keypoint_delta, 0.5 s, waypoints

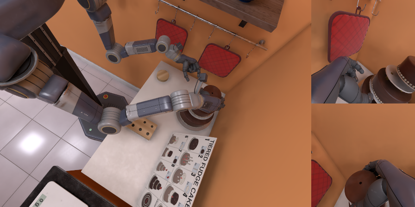R 319 562 298, 39 62 68, 87 -1 -49, 84, tips 15 -4 124, 21 95 125, 4 96 125, -13 93 121, -28 92 108. L 272 635 440, 36 56 -75, -90 0 -43, 35, tips 15 -12 125, 15 -82 125, 6 -43 74, -10 -40 66, -21 -39 59. Base. Camera 851, 9 92 39, 99 -10 0

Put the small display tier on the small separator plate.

R520512508513499493487501507t500520501i500489501m500493500r500496500l500501500 L499500501504500501496500497t500500500i500500500m500500501r500500500l500500500 B500500500
